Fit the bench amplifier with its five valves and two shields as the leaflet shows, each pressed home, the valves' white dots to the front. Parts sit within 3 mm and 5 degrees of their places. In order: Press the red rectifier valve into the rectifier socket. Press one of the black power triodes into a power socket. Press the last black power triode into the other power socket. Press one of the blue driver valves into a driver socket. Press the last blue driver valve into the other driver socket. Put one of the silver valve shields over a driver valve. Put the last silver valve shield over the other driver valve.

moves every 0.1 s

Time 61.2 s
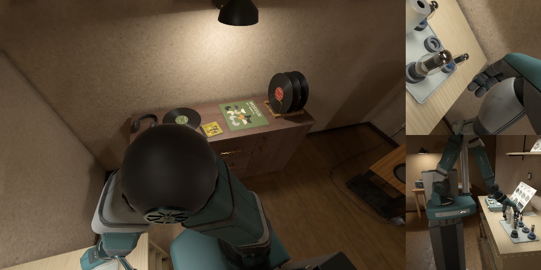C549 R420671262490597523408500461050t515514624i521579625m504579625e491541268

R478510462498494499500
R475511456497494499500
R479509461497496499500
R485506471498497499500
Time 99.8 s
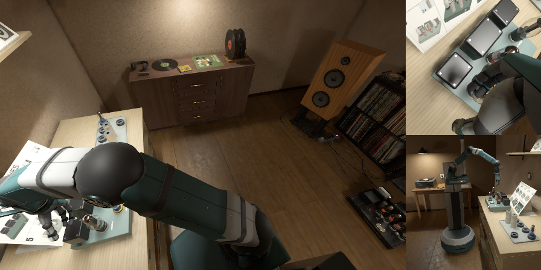C549 R382659278515581443472558576048t515515624i522578625m504579626e465561278

R485506474505462514500
R485506473507462514500
R486507473508462514500
R487507473509462514500
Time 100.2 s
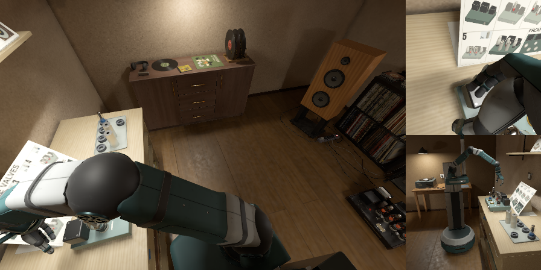C549 R376662268525590464424541550048t515515624i522578625m504579626e465561273

R487506472511463515500
R488506471512463515500
R488507471513464515500
R488508470515464515500
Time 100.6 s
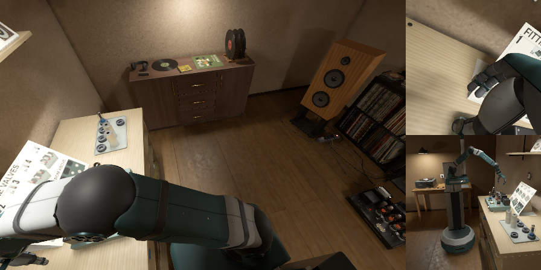C549 R370665257517598493402517505048t515515624i522578625m504579626e465562267

R486510466516465515500
R484511463515468515500
R484511464511477511500
R486509470505487506500
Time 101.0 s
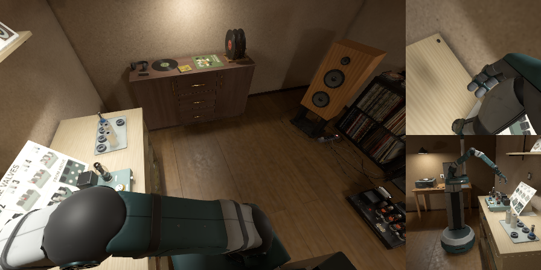C549 R362669244494598517408501462048t515515624i522578625m504579626e462566260

R492505483502494503500
R497501494
hold
hold
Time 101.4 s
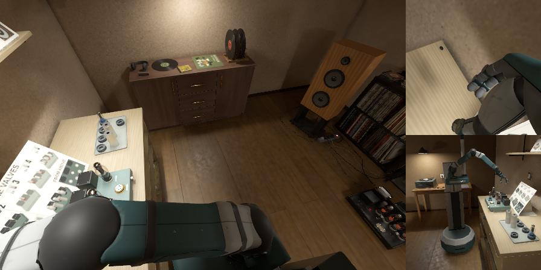C549 R360670239491598519410500457048t515515624i522578625m504579626e461568258

B500500498
B500500487
B500500471
R501500502 B500500459
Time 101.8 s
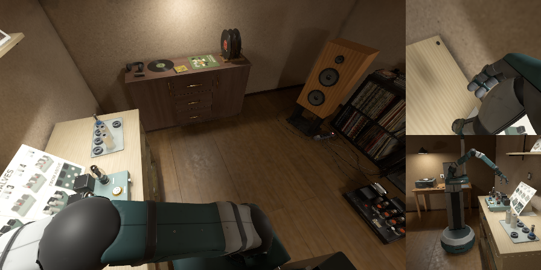C549 R360670240491598519410500457048t515515624i522578625m504579626e461568259

B500500459
B500500472
B501500489
R500500498 B505500499
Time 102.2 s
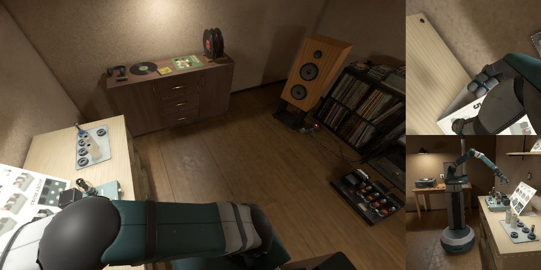C549 R360670240491598519410500457048t515515624i522578625m504579626e461568258

B510500501
B516500499
B522500498
B528500497
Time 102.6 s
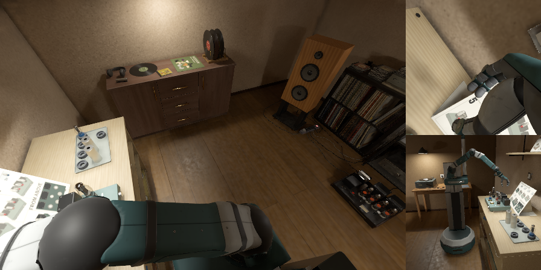C549 R360670240491598519410500457048t515515624i522578625m504579626e461568259

B533500496
B538500495
B543500494
B548500493
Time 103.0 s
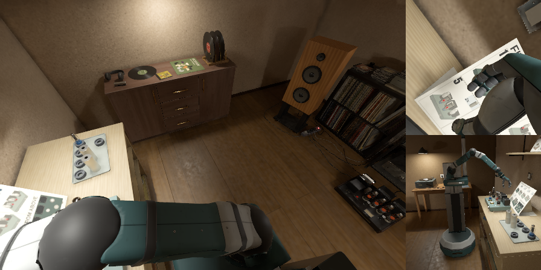C549 R360670240491598519410500457048t515515624i522578625m504579626e460568259

B552500492
B556500492
B561499492
B563499491
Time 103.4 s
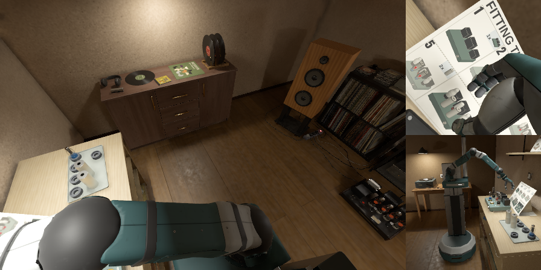C549 R360670240491598519410500457048t515515624i522578625m504579626e461568259

B566499492
B569500492
B571500492
B572499490
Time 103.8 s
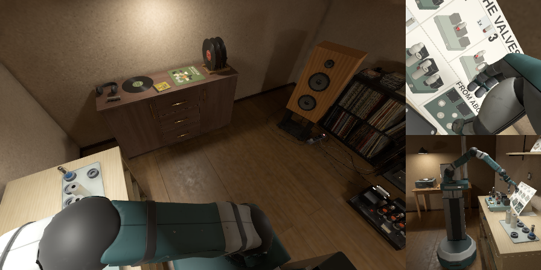C549 R360671239491598519410500457048t515515624i522578625m504579626e461568258

B573499489
B574499491
B575499491
B575499491
